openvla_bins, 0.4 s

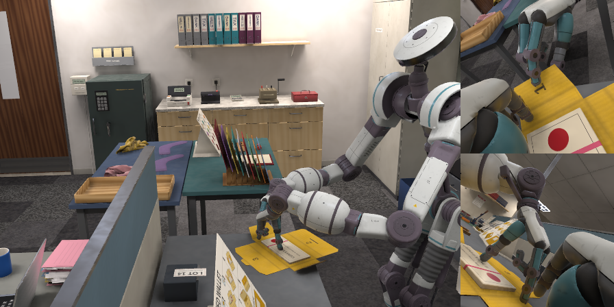R 154 312 2025, -26 87 -41, -30 -48 -82, 16, tips 22 32 154, 23 82 155, 8 54 93. L 160 362 1904, 5 97 23, 56 16 -81, 83, tips 22 14 152, 22 -125 154, 9 -54 93. Base. Camera 1714, -3 -96 -28

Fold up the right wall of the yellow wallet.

129 113 112 128 128 128 33 128 128 127 128 128 128 128 128 128 128 128 128 128 128 128 145 128 128 128 128 128 128 128 128 128 128 128 128
